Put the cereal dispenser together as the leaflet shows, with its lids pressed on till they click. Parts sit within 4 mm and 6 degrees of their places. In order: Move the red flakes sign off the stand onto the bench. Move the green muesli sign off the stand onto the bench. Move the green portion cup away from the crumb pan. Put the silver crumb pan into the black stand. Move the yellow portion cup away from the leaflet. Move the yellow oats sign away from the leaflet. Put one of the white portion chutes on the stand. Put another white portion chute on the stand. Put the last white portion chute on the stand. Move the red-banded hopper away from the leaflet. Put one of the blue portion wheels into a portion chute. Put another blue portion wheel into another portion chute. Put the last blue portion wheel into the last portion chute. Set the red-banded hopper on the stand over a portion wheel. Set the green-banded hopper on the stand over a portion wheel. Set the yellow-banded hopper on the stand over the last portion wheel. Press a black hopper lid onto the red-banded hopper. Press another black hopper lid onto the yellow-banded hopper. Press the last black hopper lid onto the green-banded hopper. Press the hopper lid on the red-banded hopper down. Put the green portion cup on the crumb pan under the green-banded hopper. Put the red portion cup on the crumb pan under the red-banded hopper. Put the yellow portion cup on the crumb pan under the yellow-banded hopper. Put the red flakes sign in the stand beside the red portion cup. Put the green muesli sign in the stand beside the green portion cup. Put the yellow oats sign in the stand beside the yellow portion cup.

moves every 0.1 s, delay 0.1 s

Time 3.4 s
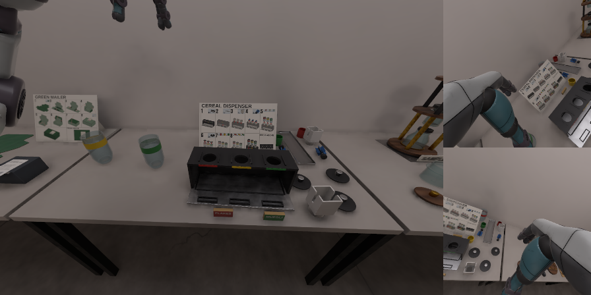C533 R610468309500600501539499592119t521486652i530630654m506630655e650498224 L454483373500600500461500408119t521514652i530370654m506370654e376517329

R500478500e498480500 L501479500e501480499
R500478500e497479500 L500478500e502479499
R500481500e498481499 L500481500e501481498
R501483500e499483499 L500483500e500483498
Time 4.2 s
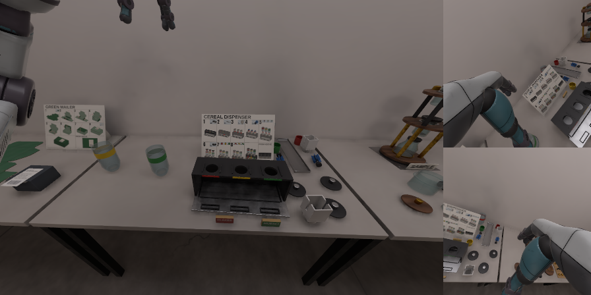C533 R612468313500600501539499592119t521486652i530630654m506630655e650499228 L455483376500600500461500408119t521514652i530370654m506370654e379518332

R500478500e498477498 L500477500e501478498
R500477500e497476497 L500477500e501477498
R500480500e497479498 L500479500e501480498
R500482500e498482499 L500482500e502483499
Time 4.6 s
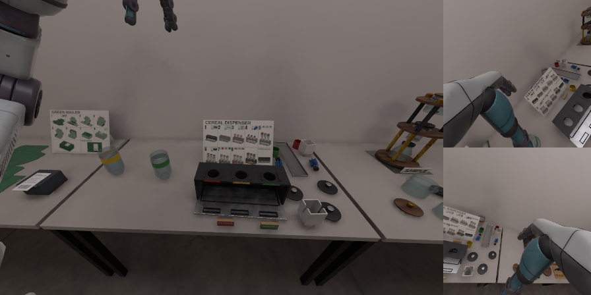C533 R613469316500600501539499592119t521486652i530630654m506630655e650499230 L457484379500600500461500408119t521514652i530370654m506370654e381518334

R500483500e499481497 L500483500e500483498
R500484501e499480494 L501485501e497481495
R500488501e499484495 L501488501e497485496
R501492501e499490499 L500492501e500491498
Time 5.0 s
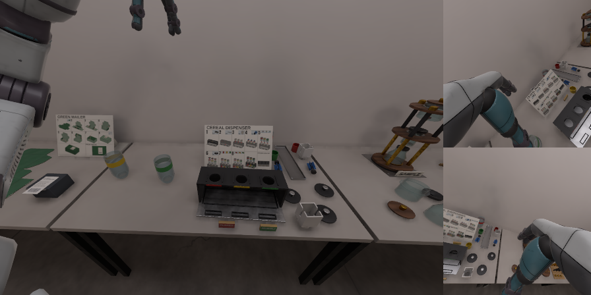C533 R615472319500600501539499592119t521486652i530630654m506630655e651501232 L458487383500600500461500408119t521514652i530370654m506370654e382521336

R501495501500500500500e499495501 L500495501e502495499
R501499502 L501499502499500500500e501497500
R500501502499500500500 Le500500500
hold
